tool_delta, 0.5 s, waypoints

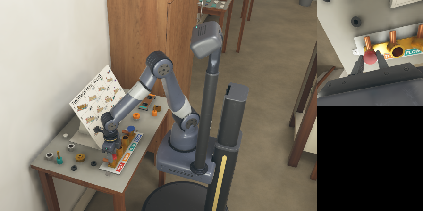R -196 1154 1141, 0 100 0, 24 0 97, 37. Base. Camera 1218, 2 59 81, 100 -3 0

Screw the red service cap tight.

R499499501499500614491 B500500500
